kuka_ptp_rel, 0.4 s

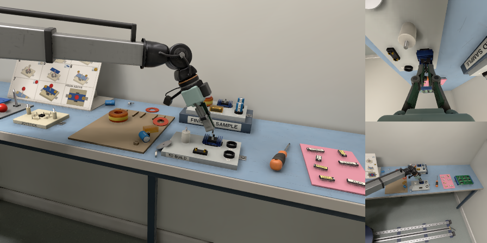R joints -31 86 203 204 -16 -60 38, 899 455 73, 49 2 -87, 2 100 3, 8. Torso joints 700. Base. Camera 1005 -294 388, -23 90 -38, 96 27 6

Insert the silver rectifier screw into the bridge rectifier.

PTP_REL {A1 -0.06, A2 -0.08, A3 0.6, A4 0.6, A5 -0.33, A6 0.07, A7 -0.08}
GRIP(0.3)
